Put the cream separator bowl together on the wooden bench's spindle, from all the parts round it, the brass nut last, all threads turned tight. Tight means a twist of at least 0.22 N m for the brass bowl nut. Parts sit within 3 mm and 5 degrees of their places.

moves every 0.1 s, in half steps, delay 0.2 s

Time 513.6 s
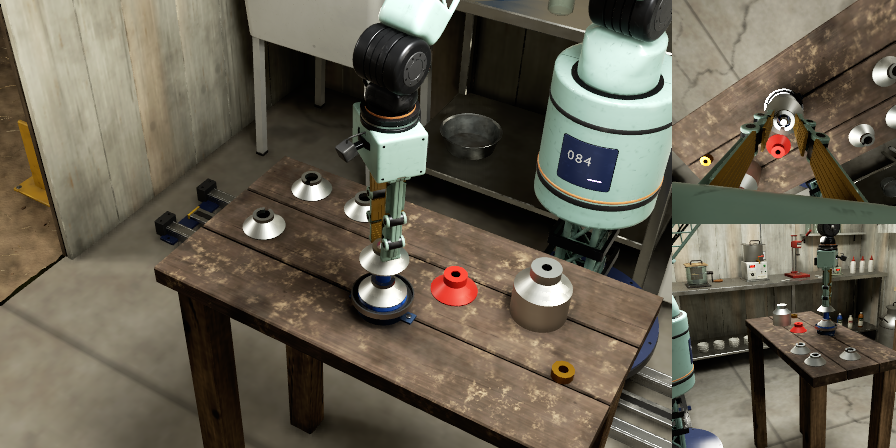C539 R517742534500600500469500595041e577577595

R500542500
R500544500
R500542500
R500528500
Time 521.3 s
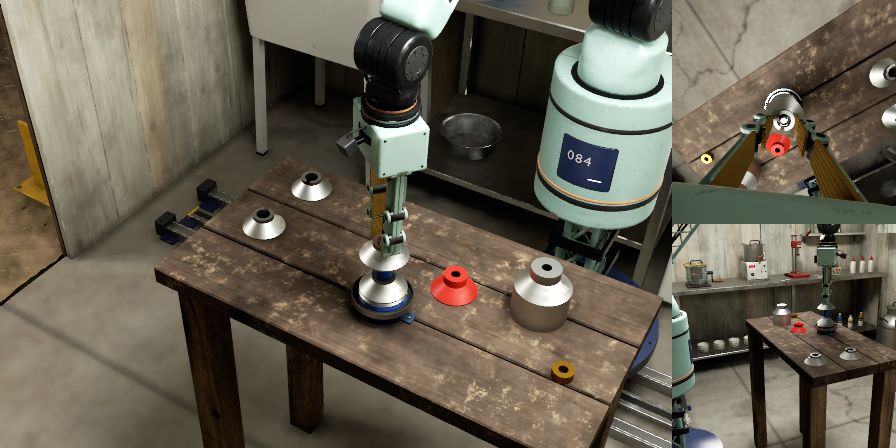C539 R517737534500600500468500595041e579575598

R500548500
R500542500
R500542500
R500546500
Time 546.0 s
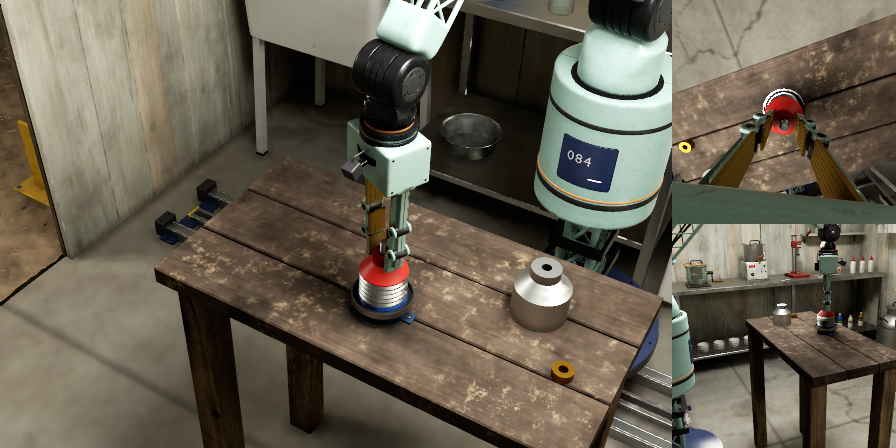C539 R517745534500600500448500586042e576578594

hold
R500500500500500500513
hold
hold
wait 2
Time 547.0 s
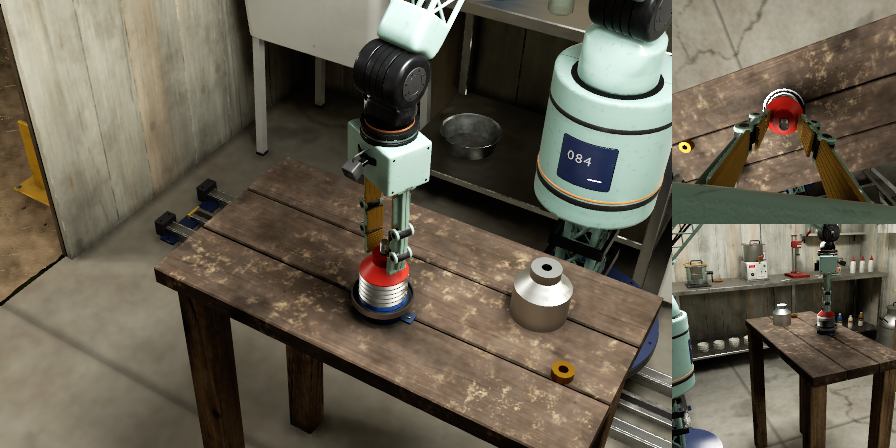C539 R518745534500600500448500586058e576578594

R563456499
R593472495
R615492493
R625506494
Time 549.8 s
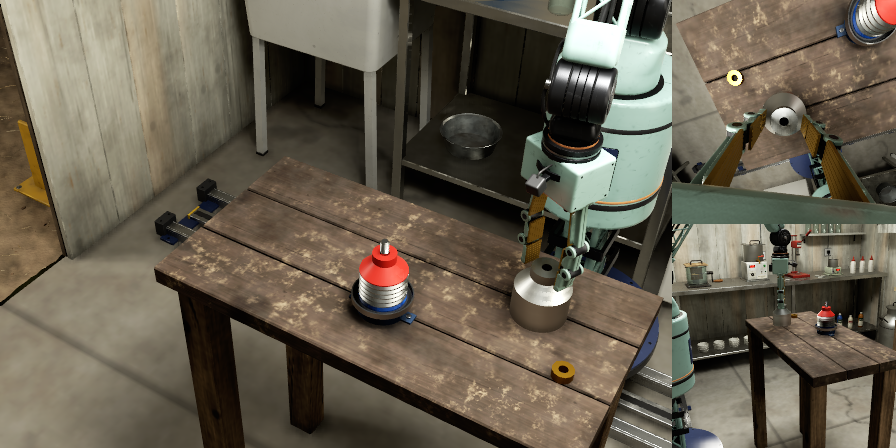C539 R587751530500600500448500586070e613567587

hold
hold
hold
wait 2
R500474500
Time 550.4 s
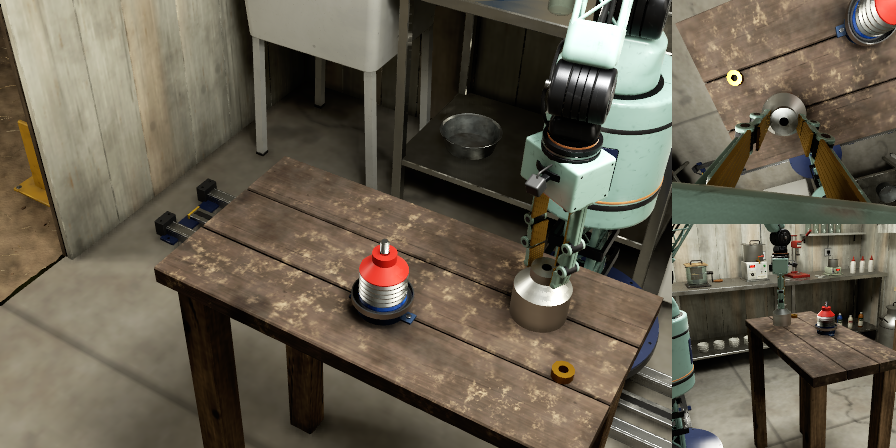C539 R587751530500600500448500586053e613567587

R496444501
R480410502
R458394502
R429398503
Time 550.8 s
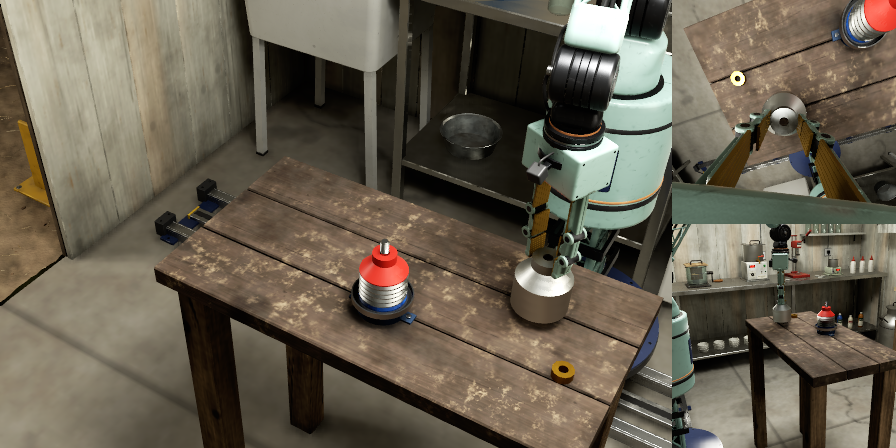C539 R585740530500600500448500586053e615561595

R405416505
R387438504
R379448508
R375454506
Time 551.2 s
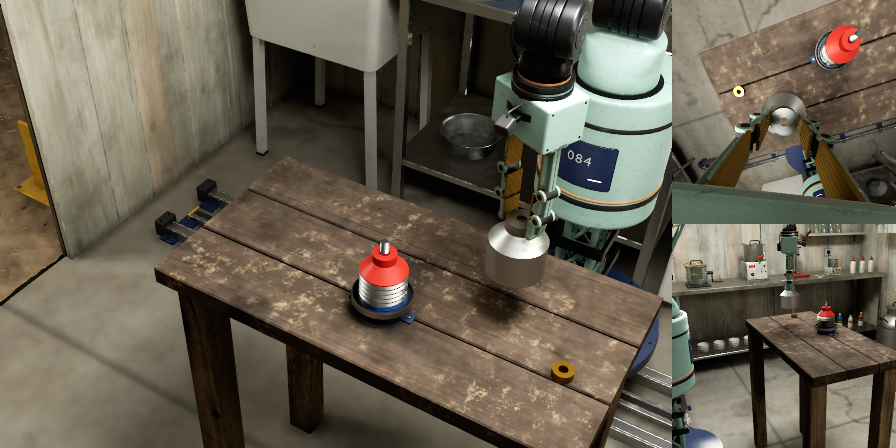C539 R567721531502600500448501586053e610557605

R375456506
R375456506
R377458506
R385468505
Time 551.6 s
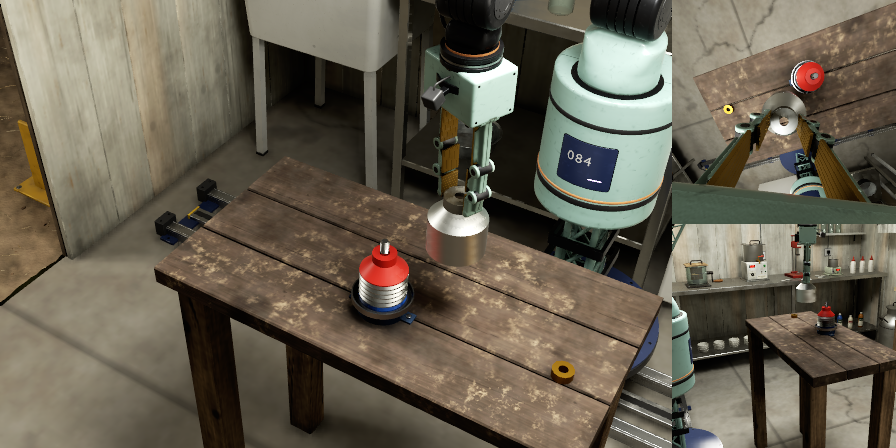C539 R544712532502600500448501586053e602559608

R399492506
R430536505
R460572503
R484582501
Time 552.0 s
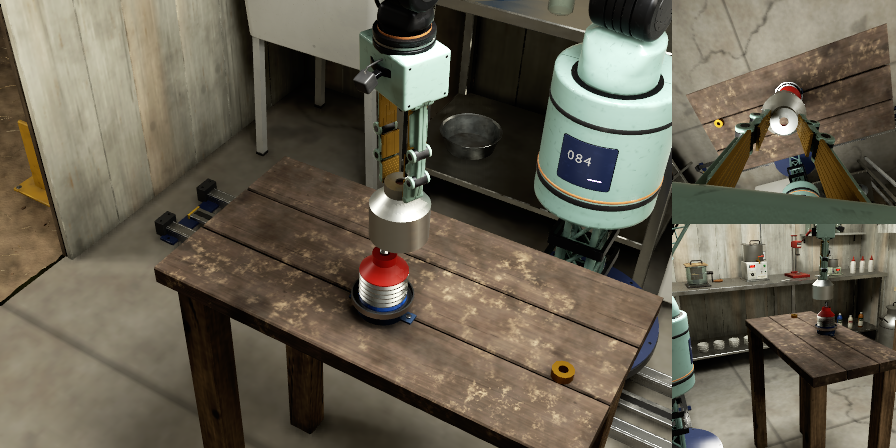C539 R519710534502600500448501586053e588565607

R496566501
R502540500
R502520500
hold
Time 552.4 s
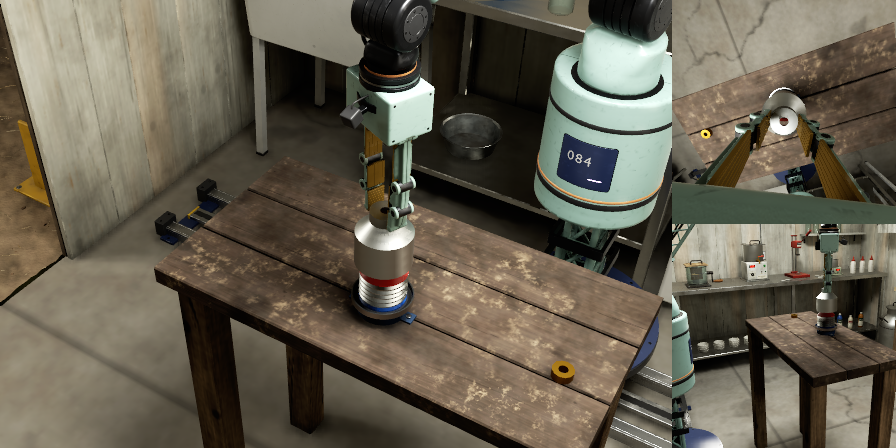C539 R517724534500600501448500586053e583570602

R500502500
hold
hold
R500520502
R502540502
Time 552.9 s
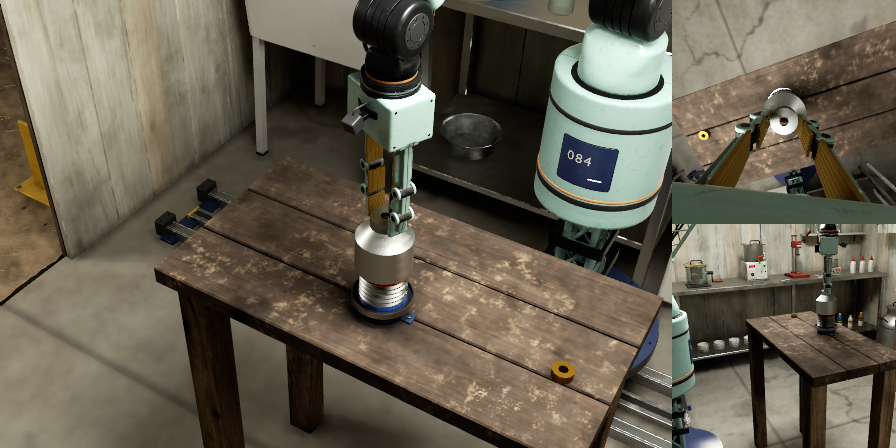C539 R517725533500600500448500586053e583570602

R500552500
R502546500
R500540500
R500532500
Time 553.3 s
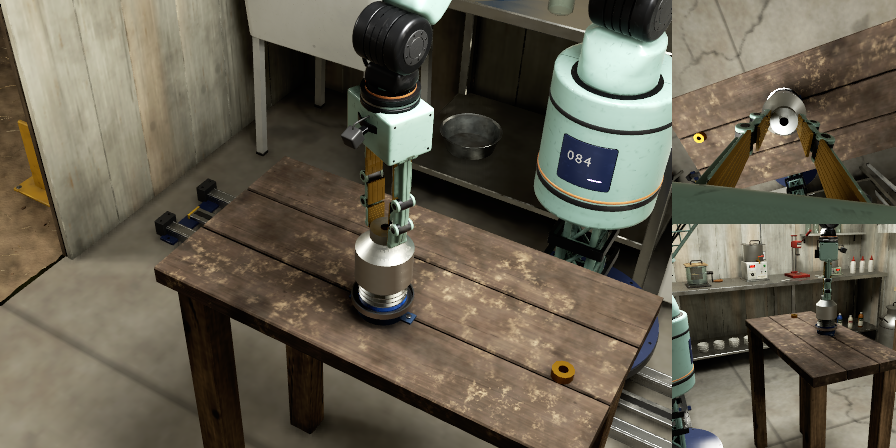C539 R518733534500600501448500586053e580574598

R500528500
R500528500
R500522502
R500510502
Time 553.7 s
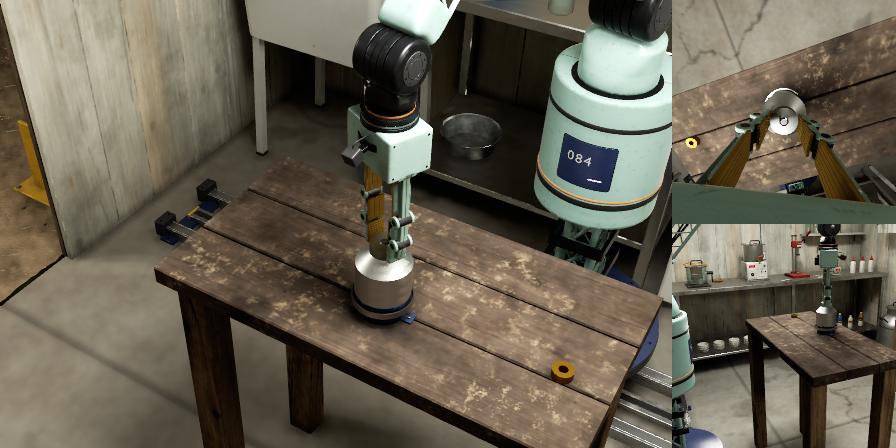C539 R517741534500600500448500586053e577577596

hold
hold
R500500500500500500512
hold
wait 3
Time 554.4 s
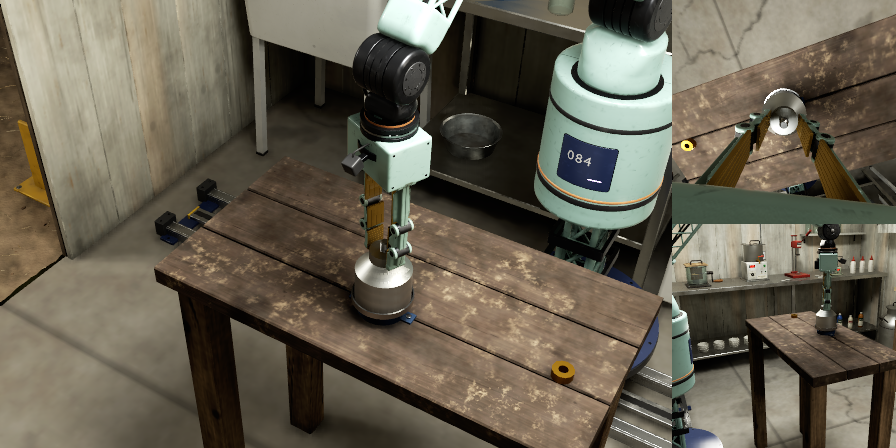C539 R517743534500600500448500586053e577577595

hold
hold
hold
R500486500500500500489
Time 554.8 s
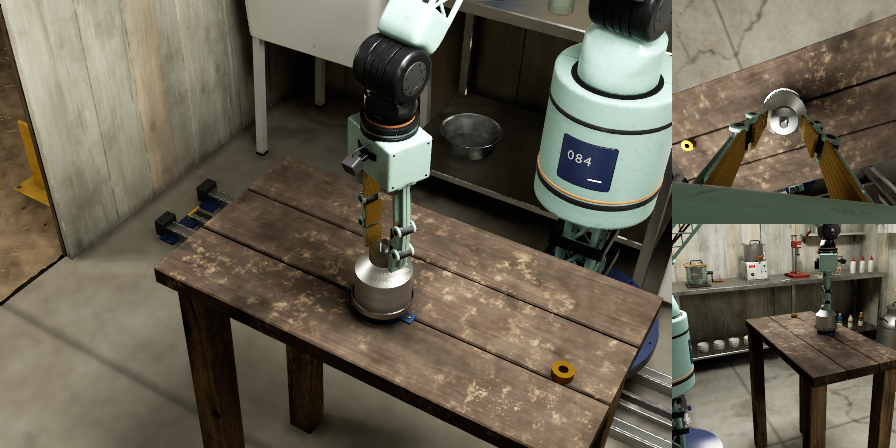C539 R517743534500600500448500586065e577577595

R500462500500498500500
R508438497500486500500
R519428491500470500500
R540448476500456500500
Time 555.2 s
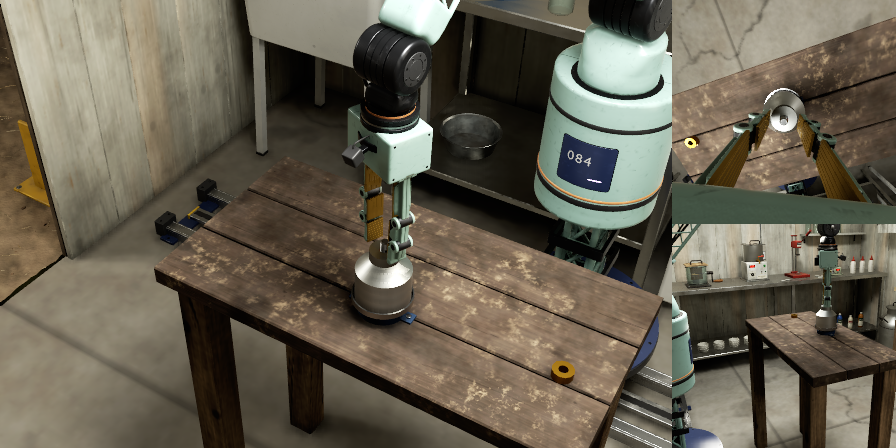C539 R518736534500600500445500583054e580574598

R569492463500446500500
R588532447502440500500
R601548443502436500500
R603552443500432498500
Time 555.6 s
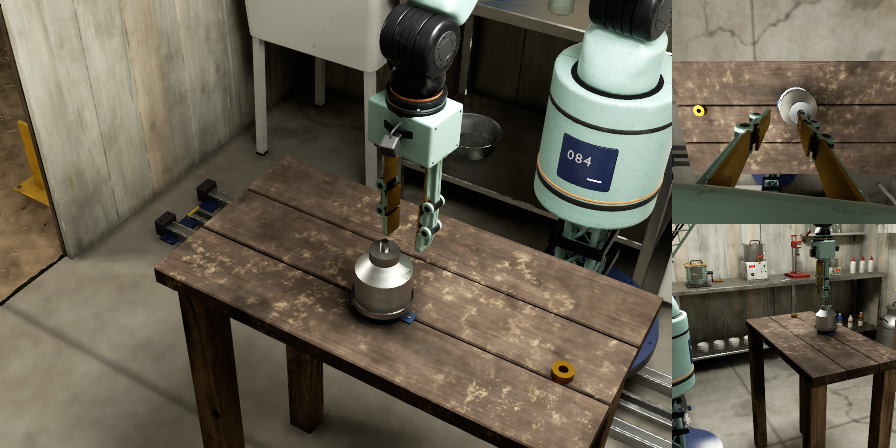C539 R531732526499600500417499556054e588571595

R606554444500432498500
R603556443498432498500
R605556442498432498500
R604552445497432496500
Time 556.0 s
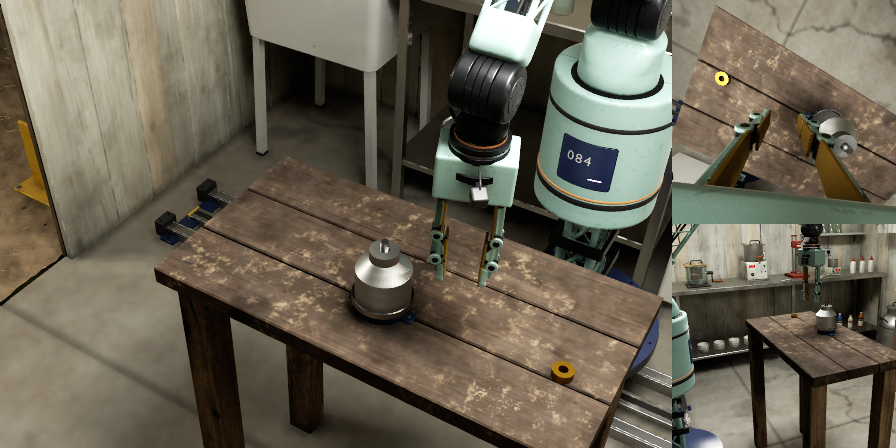C539 R551742515499600501401499514054e595573586

R605554442499432496500
R601554443499434496500
R599554443497434496500
R583552452497446496500
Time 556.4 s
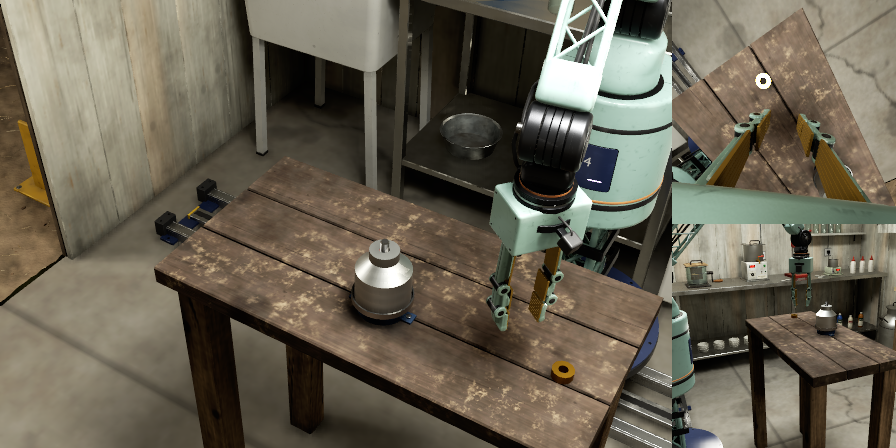C539 R576756501499600502409500457054e608581570

R557548467497466496500
R529538482495482497500
R511522496
R502510500
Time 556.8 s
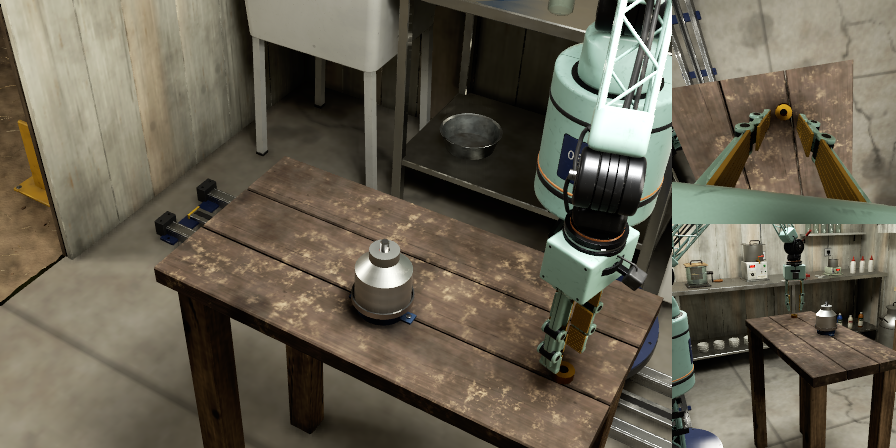C539 R589765493499600502425500433054e613587562

hold
hold
hold
R500520498500502500500
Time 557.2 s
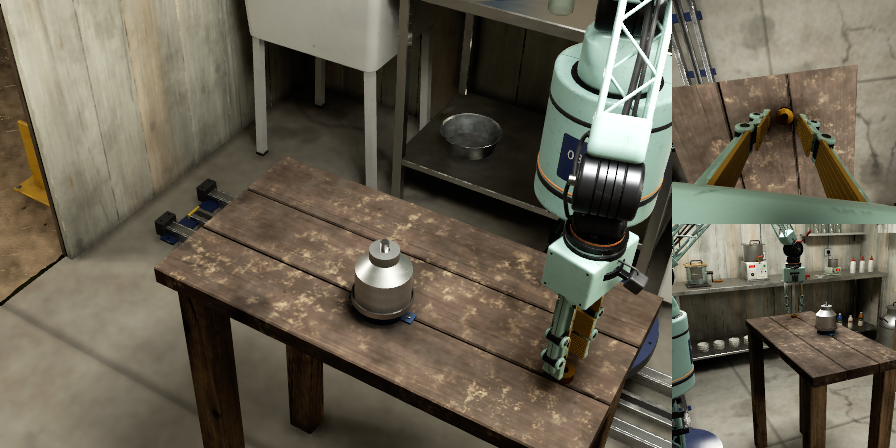C539 R590767493500600500426500433054e613588561

R500538498
R500538498
R500520502
hold
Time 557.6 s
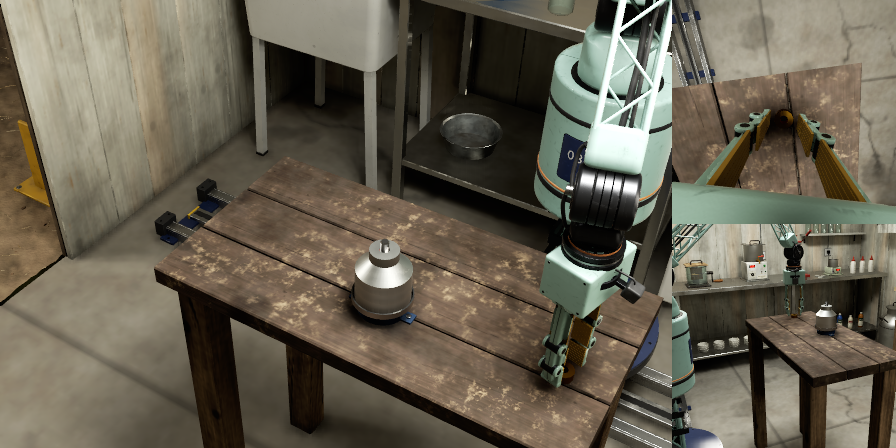C539 R590773493500600500426500433054e612592557

hold
hold
R500500498500500500473
hold
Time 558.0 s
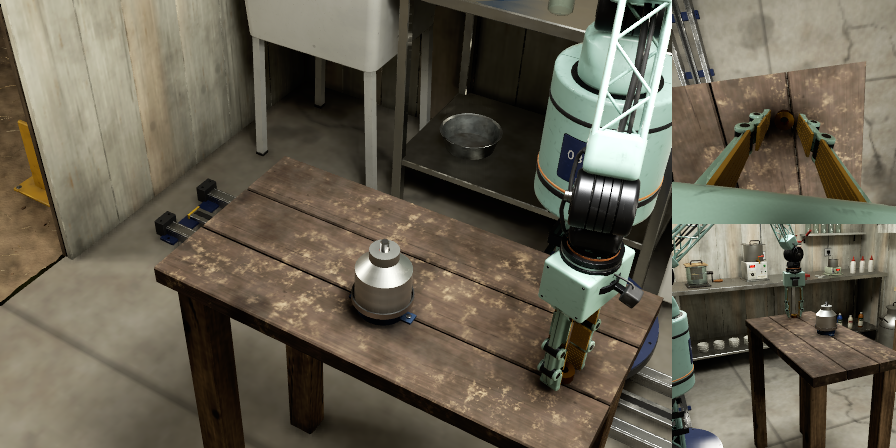C539 R590774493500600500426500433054e612592557

R500500500
hold
hold
hold
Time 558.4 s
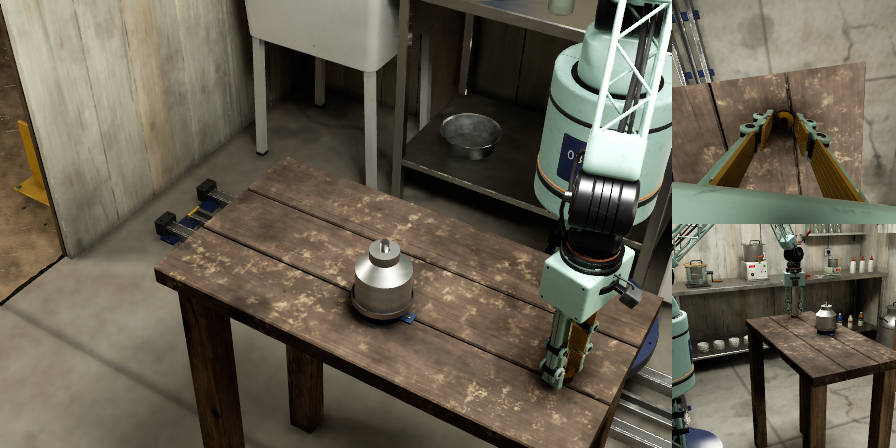C539 R590774493500600500426500433036e612592557

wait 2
R500476500
R496450503500494500500
R484418511500478500500
R467406518502462500500
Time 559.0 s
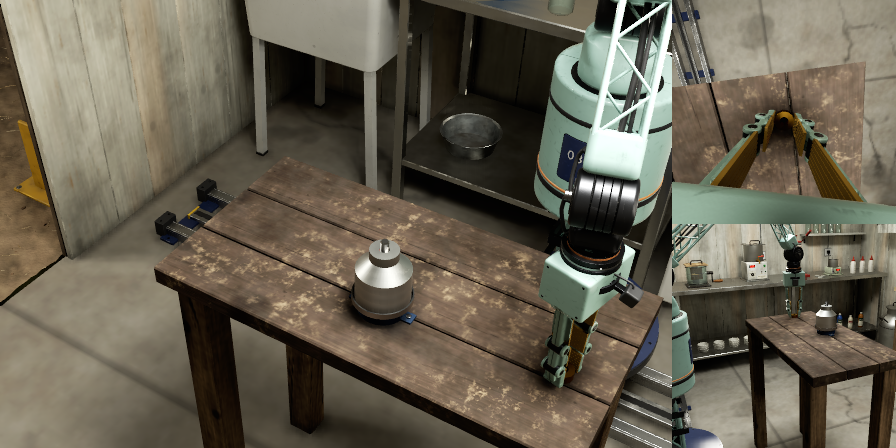C539 R590770493500600500426500433036e613589560

R443408533502452500500
R420424543502448500500
R404446552502448500500
R398458555502448500500
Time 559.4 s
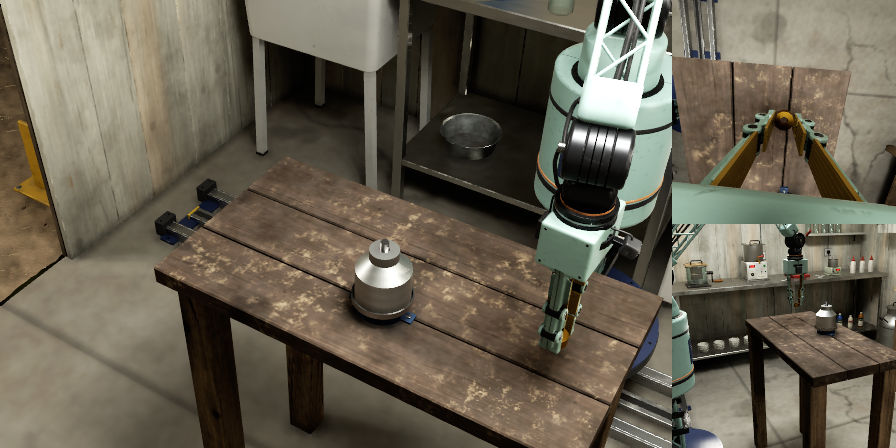C539 R583753497499600499445499417036e611580570

R396466555502448502500
R397466557502448502500
R397464557501448504500
R397464559501448504500
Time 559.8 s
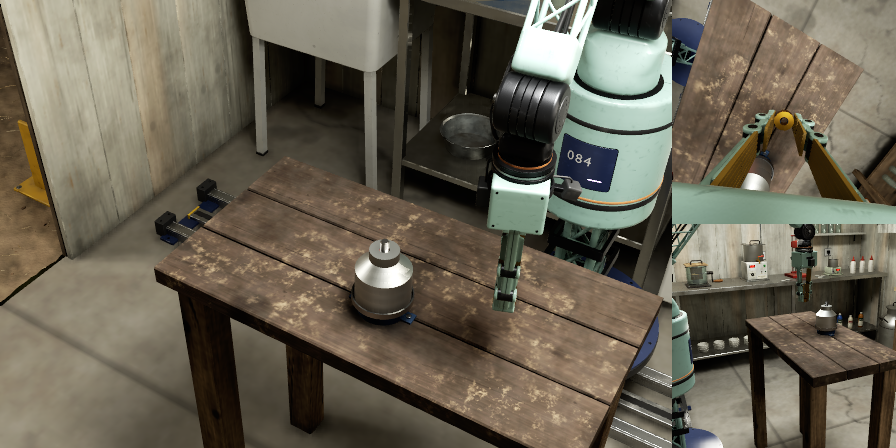C539 R559742510501600499487499401036e598574584

R397466557503448504500
R396468555503448504500
R400468555503450504500
R408474551501456504500
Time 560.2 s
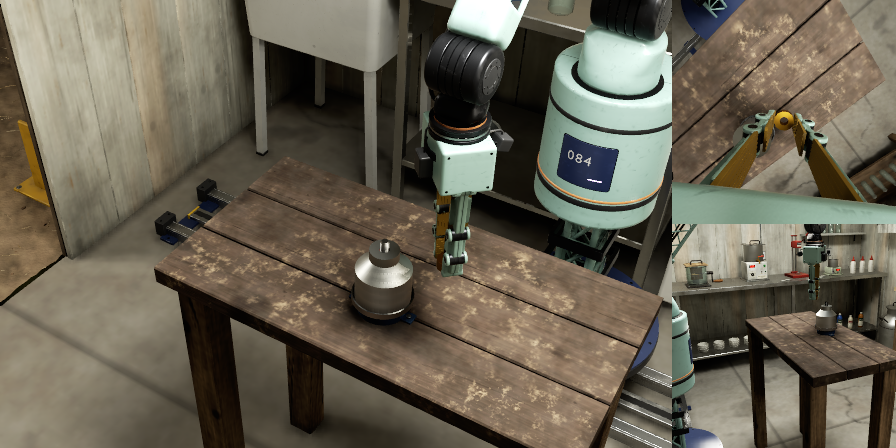C539 R540735521501600499522499402036e591571592

R429492537501470504500
R454510527502486502500
R478516512503496504500
R492512503
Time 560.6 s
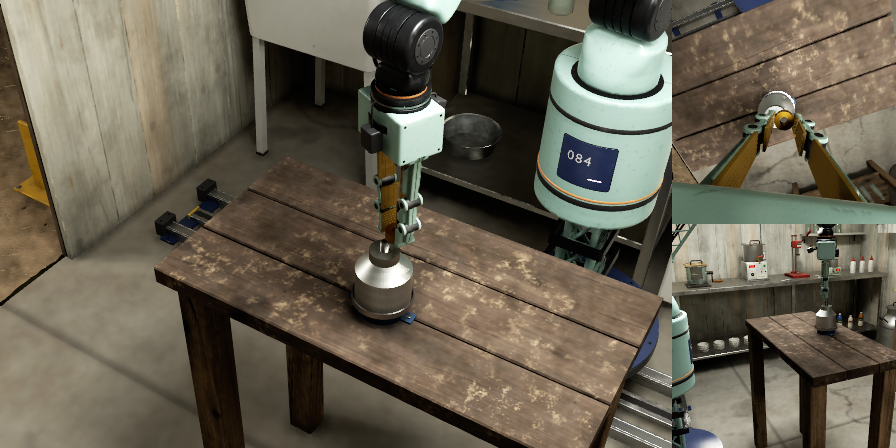C539 R519731533501600499552498415036e581572600

hold
hold
hold
R500506498
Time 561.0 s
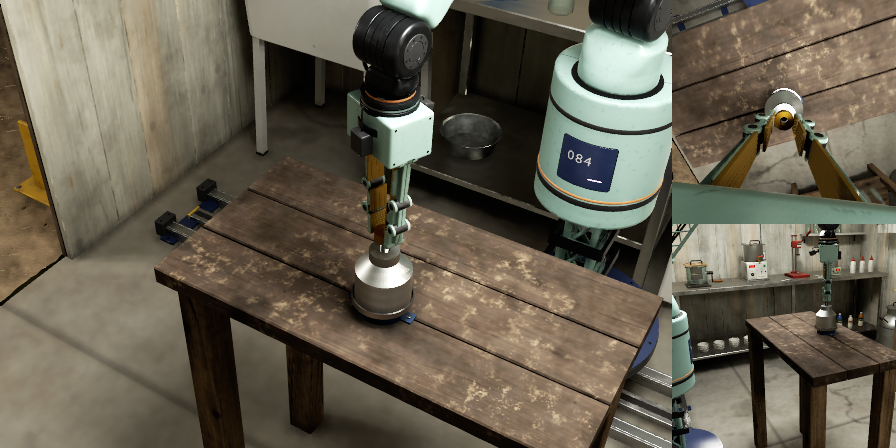C539 R517733534500600500553500415036e581573599

R500512498
R500518498
R500516500
R500512498
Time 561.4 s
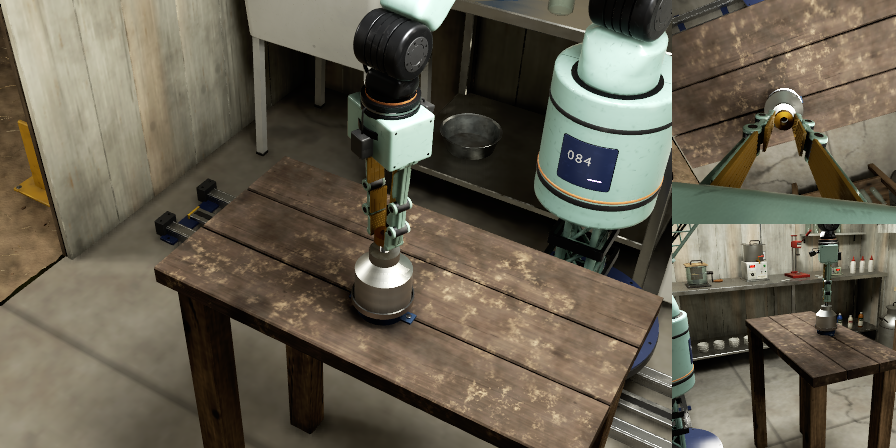C539 R517735533500600500553500415036e579574598

R500506500500504500500
R500504500500532500500
R500500500500564500500
R500500500500578500500
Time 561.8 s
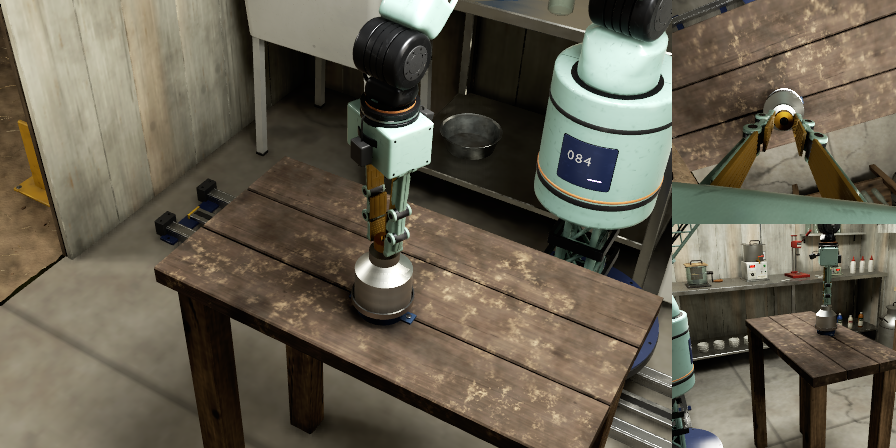C539 R517737533500600500549500413036e579575597

R500502500498580500500
R500502500500580500500
R500502500500580500500
R500500500500580500500
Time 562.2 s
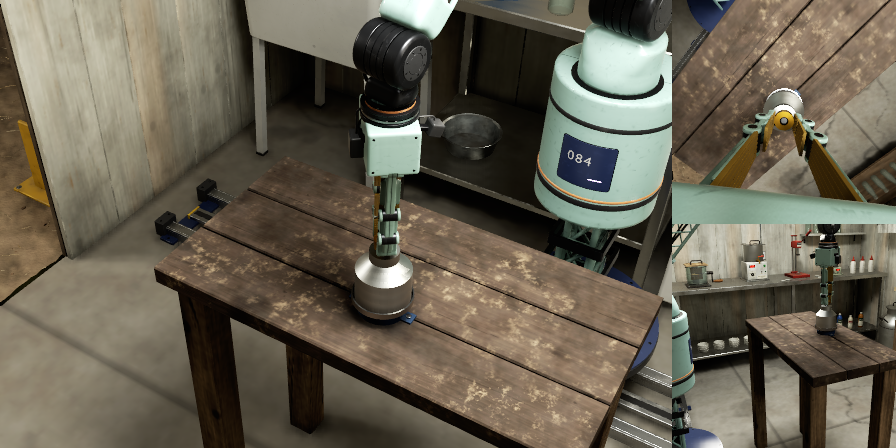C539 R517737534500600500493500400036e579575597

R500500500500580500500
R500500500500580500500
R500500502500580500500
R500500502500578500500
